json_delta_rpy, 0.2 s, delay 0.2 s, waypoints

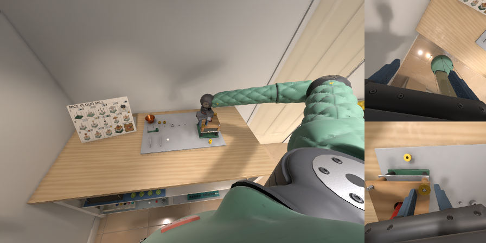R 622 -450 162, 0 0 -100, 14 99 0, 40. L 589 555 633, 0 0 -100, 0 -100 0, 110. Base. Head -26 45. Camera 134 -36 811, 63 -31 -71, -44 -90 0

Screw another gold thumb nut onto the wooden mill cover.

{"right": {"position": {"x": 96.7, "y": 72.0, "z": 10.7}, "rotation": {"roll": -0.3, "pitch": -0.3, "yaw": 16.3}, "grip": 0.39}, "left": {"position": {"x": 1.4, "y": 1.2, "z": -1.0}, "rotation": {"roll": 0.0, "pitch": -0.1, "yaw": 0.0}}}
